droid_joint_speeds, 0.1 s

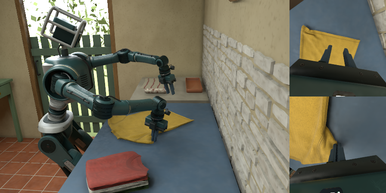R joints 74 45 -87 80 -91 84 -21, 498 -262 816, -13 9 -99, 81 -56 -16, 2. L joints 99 5 -103 50 92 -79 -100, 637 57 966, 24 7 -97, 55 -83 8, 37. Torso joints 360. Base. Camera 409 -1421 1449, 4 95 -32, 100 -6 -4

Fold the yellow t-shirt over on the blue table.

[0.00, 0.05, 0.00, 0.12, -0.01, 0.00, 0.07, 0.96, 0.00, 0.01, 0.00, 0.01, 0.00, 0.00, 0.01, 0.66, 0.000, 0.000, 0.000, 0.00]
